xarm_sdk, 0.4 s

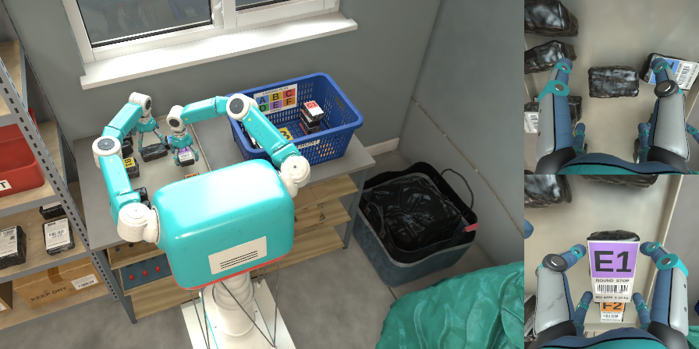R 514 22 79, 1 0 -100, -71 -70 0, 97, tips 0 -53 124, 57 0 124, 0 57 123, -53 0 123. L 632 141 116, 11 0 -99, 73 -68 7, 126, tips 0 73 123, 73 0 123, 0 -73 123, -72 0 123. Base. Camera -848 212 1447, 62 -25 -75, -37 -93 0
right.set_servo_cartesian([514.5, 22.2, 79.0, -180.0, -0.4, -45.5])
right.set_gripper_position(656)
right.move_thumb(0.0, -53.3, 124.2)
right.move_index(57.3, 0.0, 123.6)
right.move_middle(0.0, 57.4, 123.5)
right.move_ring(-52.5, 0.0, 123.1)
left.set_servo_cartesian([632.4, 141.4, 116.3, 175.7, -4.3, 47.1])
left.set_gripper_position(850)
left.move_thumb(0.0, 73.1, 123.0)
left.move_index(72.7, 0.0, 123.2)
left.move_middle(0.0, -72.6, 123.1)
left.move_ring(-72.4, 0.0, 123.0)
base.move(0.0, 0.0, 0.0)

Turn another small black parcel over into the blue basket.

right.set_servo_cartesian([514.5, 21.1, 49.2, -178.9, 0.1, -46.1])
right.set_gripper_position(555)
right.move_thumb(0.0, -44.1, 124.3)
right.move_index(34.4, 0.0, 123.2)
right.move_middle(-4.0, 33.4, 123.5)
right.move_ring(-30.0, 0.0, 121.2)
left.set_servo_cartesian([631.4, 142.0, 77.5, 175.7, -4.2, 47.6])
left.move_thumb(0.0, 73.0, 123.0)
left.move_index(72.8, 0.0, 123.2)
left.move_middle(0.0, -71.9, 123.8)
left.move_ring(-72.5, 0.0, 123.8)
